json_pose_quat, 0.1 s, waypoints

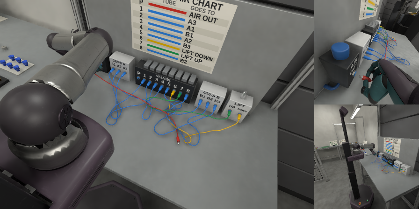R 559 324 928, 39 0 -92, 1 -100 0, 1, tips 19 35 106, 19 56 108, 7 45 62, -10 43 55, -22 42 51. Base. Camera -39 -272 1584, 61 23 -76, 42 -90 7
{"arm": {"position": [0.559, 0.324, 0.928], "rotation": [0.000, 0.980, 0.006, 0.199], "gripper": 0.001, "thumb": [0.019, 0.035, 0.106], "index": [0.019, 0.056, 0.108], "middle": [0.007, 0.045, 0.062], "ring": [-0.010, 0.043, 0.055], "little": [-0.022, 0.042, 0.051]}, "base": [0.000, 0.000, 0.000]}

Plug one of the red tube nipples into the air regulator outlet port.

{"arm": {"position": [0.564, 0.323, 0.928], "rotation": [0.006, 0.985, -0.017, 0.172], "thumb": [0.020, 0.042, 0.103], "index": [0.020, 0.048, 0.104], "middle": [0.007, 0.045, 0.063], "ring": [-0.010, 0.042, 0.056]}, "base": [0.000, 0.000, 0.001]}
